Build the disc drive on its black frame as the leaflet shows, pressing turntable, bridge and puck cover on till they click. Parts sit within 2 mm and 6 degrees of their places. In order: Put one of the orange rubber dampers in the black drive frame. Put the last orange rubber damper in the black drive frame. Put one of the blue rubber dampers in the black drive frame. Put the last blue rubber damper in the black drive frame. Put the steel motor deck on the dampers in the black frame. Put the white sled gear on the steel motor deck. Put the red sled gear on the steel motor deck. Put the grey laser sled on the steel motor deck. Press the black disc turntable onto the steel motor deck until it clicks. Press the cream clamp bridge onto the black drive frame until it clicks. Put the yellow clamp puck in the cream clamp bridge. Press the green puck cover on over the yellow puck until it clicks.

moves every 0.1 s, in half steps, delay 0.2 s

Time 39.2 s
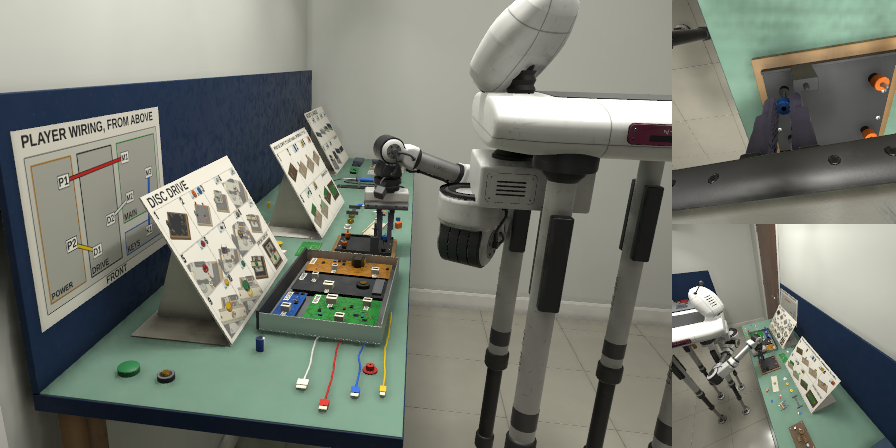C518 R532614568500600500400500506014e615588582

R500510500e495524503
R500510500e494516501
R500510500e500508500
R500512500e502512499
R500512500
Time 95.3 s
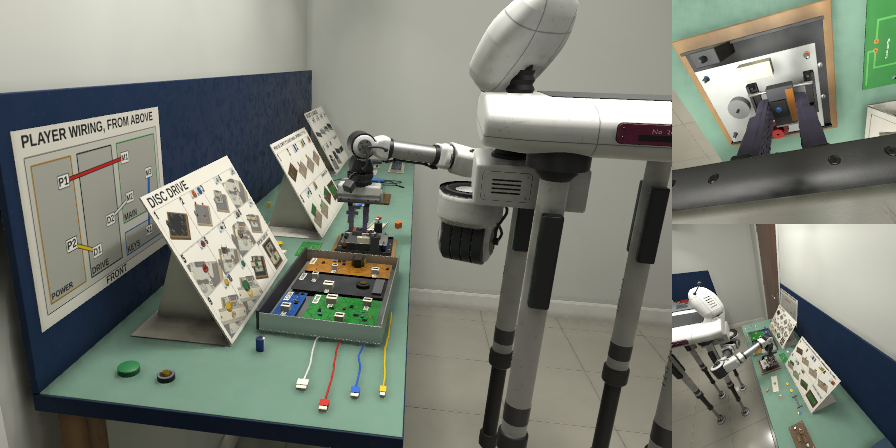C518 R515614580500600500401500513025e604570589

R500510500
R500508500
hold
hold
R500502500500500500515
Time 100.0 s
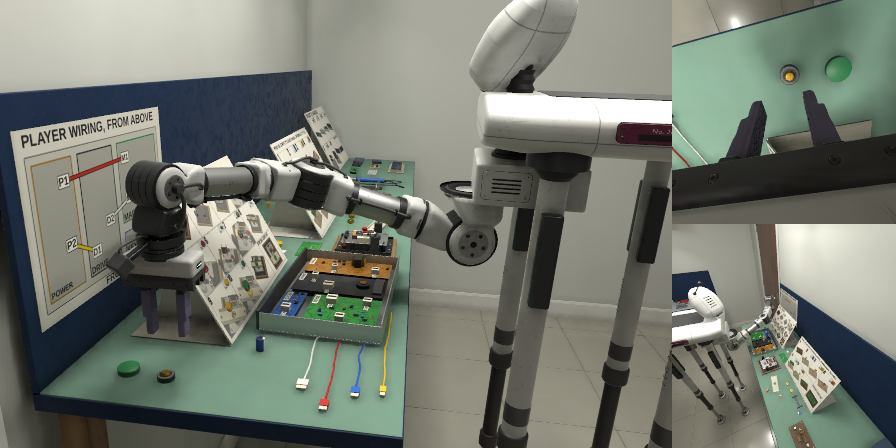C518 R435611425500600502401500513040e484564499

R497520502
hold
hold
hold
R501506502
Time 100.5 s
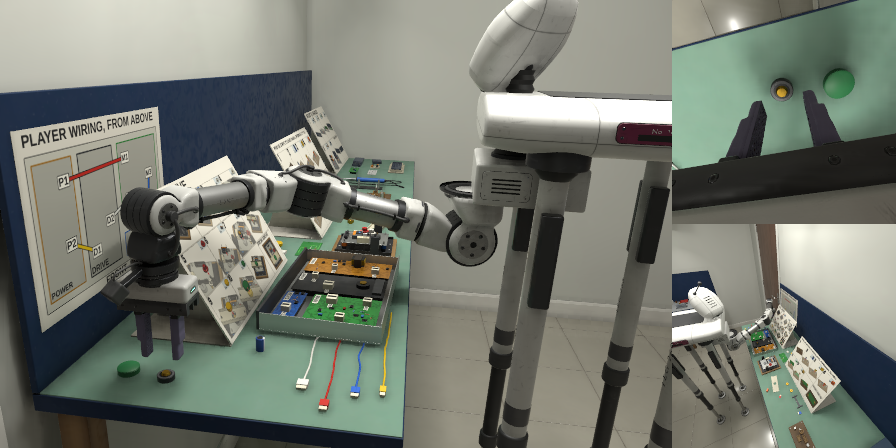C518 R433616425500600501401500513040e483566500

R503516501
R503532501
R502542499
R500538500
R500526500
R500516500
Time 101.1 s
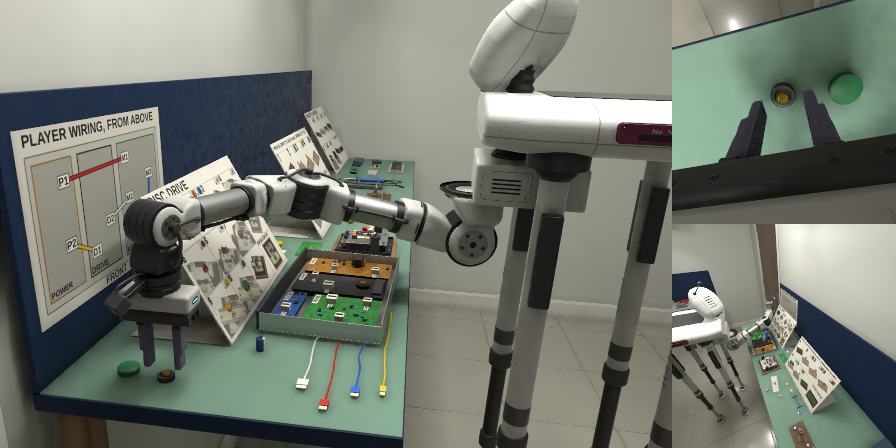C518 R434623425500600501401500513040e482569501

R500510500
hold
hold
R500500500500500500460
hold
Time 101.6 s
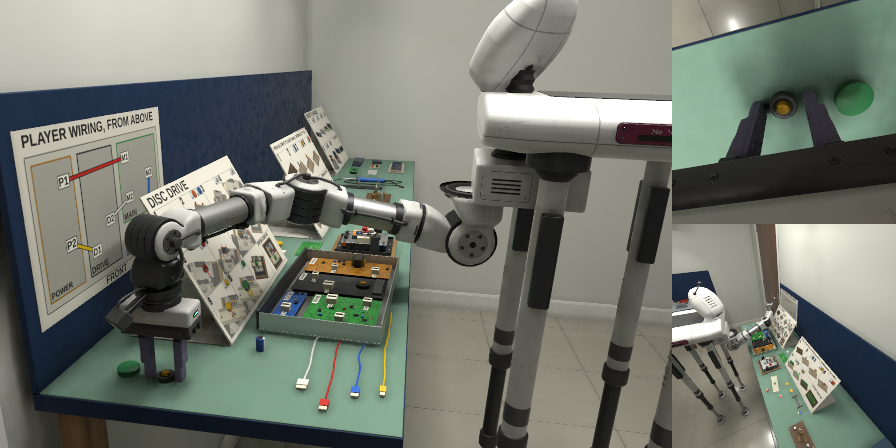C518 R434626425500600501401500513040e482570502

hold
hold
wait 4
R500486500
R500470500
R501440502
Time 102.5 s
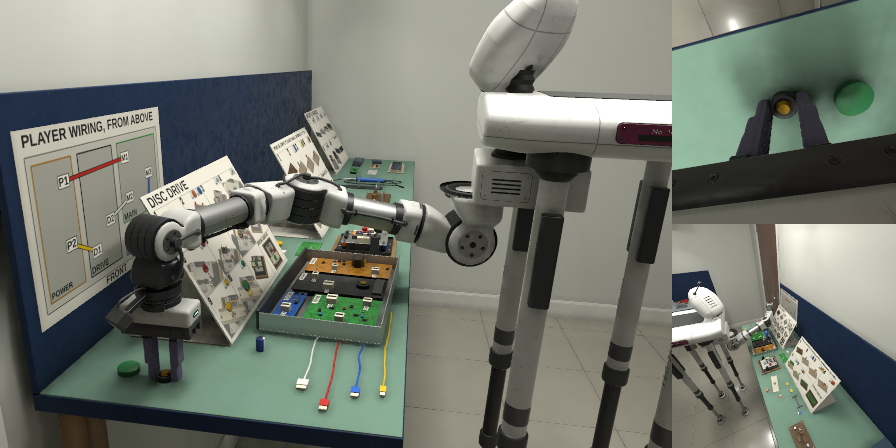C518 R434626425500600501401500513027e482570502

R505420501
R516406504
R533410508
R550434517
R567464525
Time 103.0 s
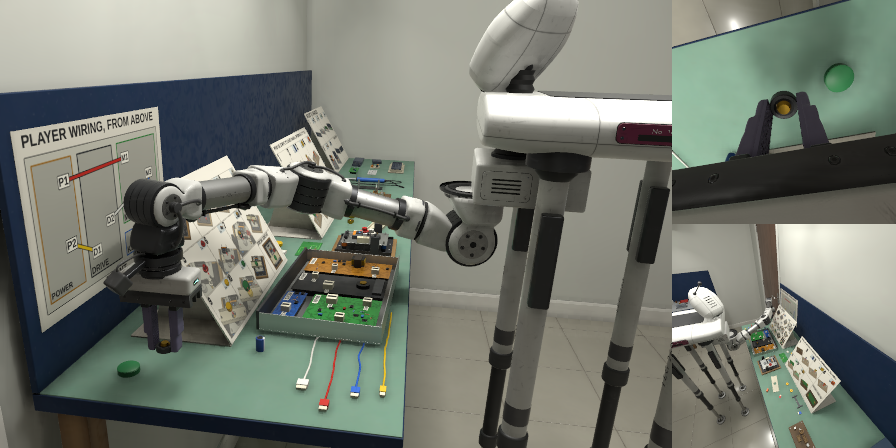C518 R436608425500600501401500513027e485561502

R576488545
R581498568
R576502587
R570502596
R563502600e522518610
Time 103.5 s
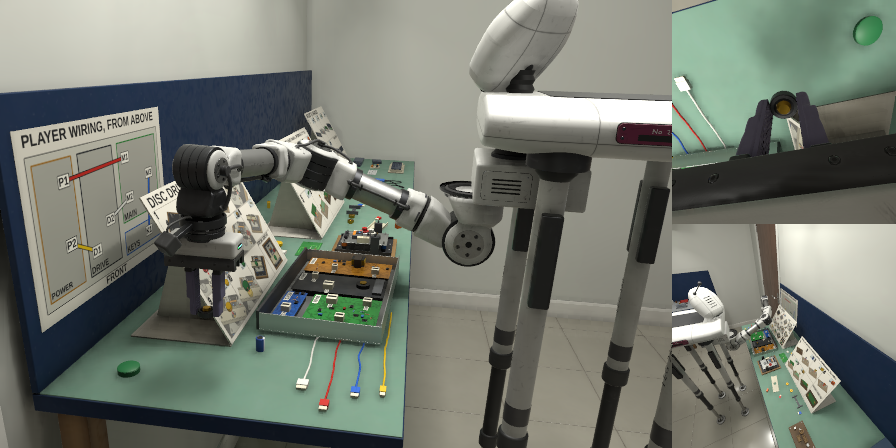C518 R453601437499600500401499513027e489554523

R558502603e525528607
R554504605
R554502605
R554500605
R554502605
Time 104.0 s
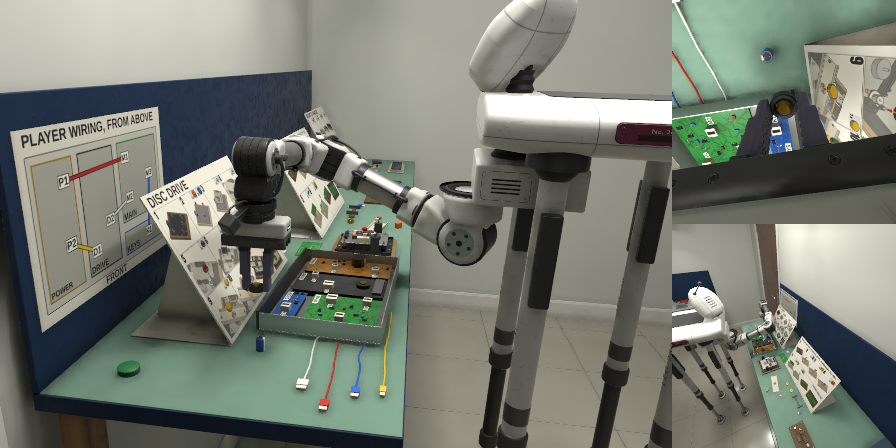C518 R467601460499600500401499513027e495557545

R554502605e576504594
R554502605e585504591
R554500605e588516587
R554502605e589528582
R554502605e599526575
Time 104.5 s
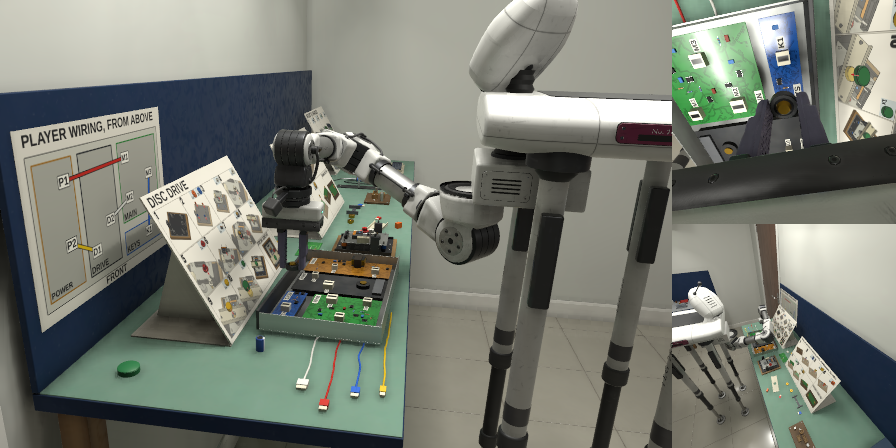C518 R482601489499600500401499513027e517559575

R554502605e611520568
R554500605e628508561
R554500605e641498548
R554500605e652490534
R553502603e646504524
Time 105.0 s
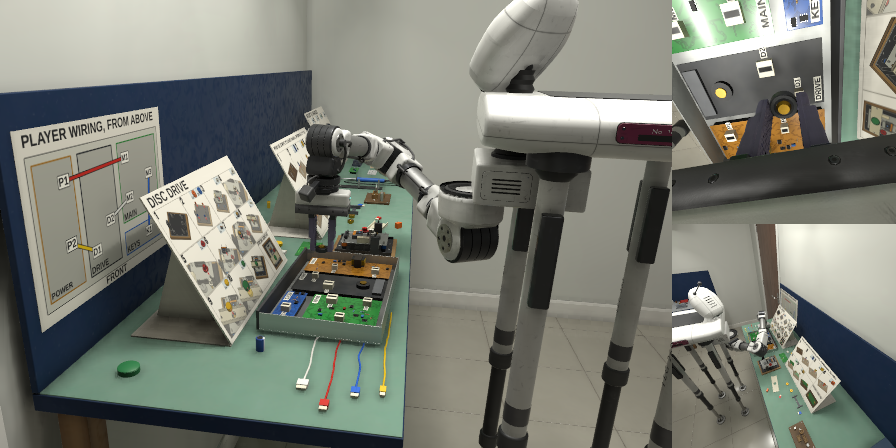C518 R495601516499600500401499513027e547563591

R553500603e644504511
R553500603e646500498
R554500605e642496484
R555500602e635492472
R553502603e625492464
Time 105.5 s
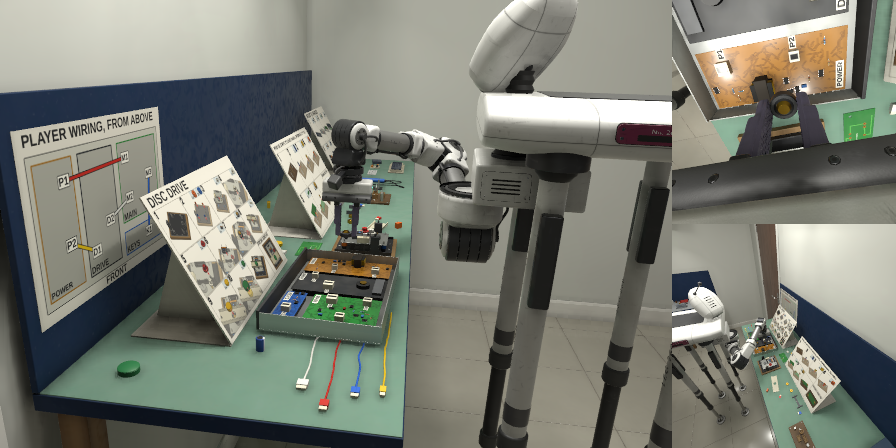C518 R509601542499600499401499513027e585563593

R553502603e610498462
R552508602e596498458
R549516597e581500460
R540528578e559514474
R529538555
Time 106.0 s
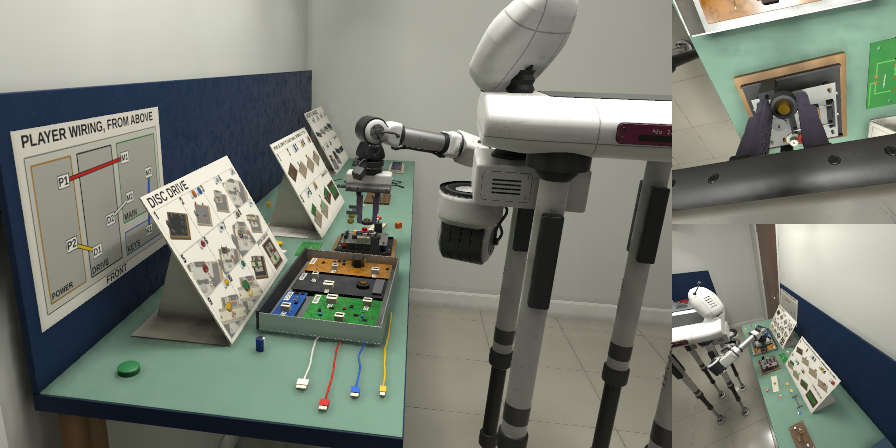C518 R521602566499600499401500513027e608563586

R513540529
R503534510
R500520500
hold
hold
